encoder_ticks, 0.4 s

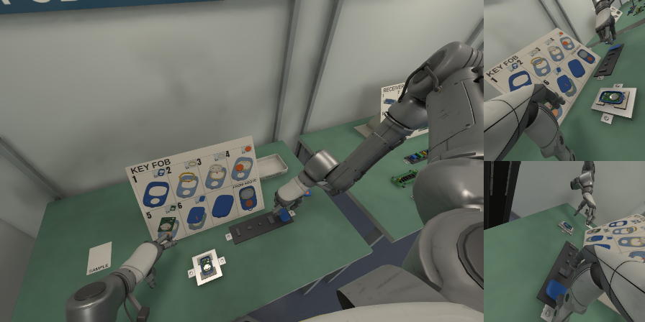R joints 82 69 -146 109 27 19 17, 438 -322 846, 0 0 -100, 0 100 0, 22, tips 15 24 122, 17 78 124, 7 47 80, -11 43 71. L joints 27 58 -87 130 -21 -51 78, 409 117 865, 17 -12 -98, -81 56 -20, 104, tips 9 10 133, 26 -113 135, 6 -113 135, -10 -43 72. Torso joints 823. Base. Camera 130 -29 1523, 65 -25 -72, -36 -93 0
2979,2835,387,3291,2353,2266,2246,22,15,24,122,17,78,124,7,47,80,-11,43,71,2356,2705,1058,3527,1813,1462,2935,104,9,10,133,26,-113,135,6,-113,135,-10,-43,72,823,0,0,2048

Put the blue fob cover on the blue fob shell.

2962,2828,401,3278,2349,2265,2246,22,16,23,123,17,77,124,7,47,80,-11,44,70,2355,2706,1058,3527,1812,1463,2935,104,9,10,133,26,-112,135,7,-113,135,-10,-43,71,823,0,0,2048
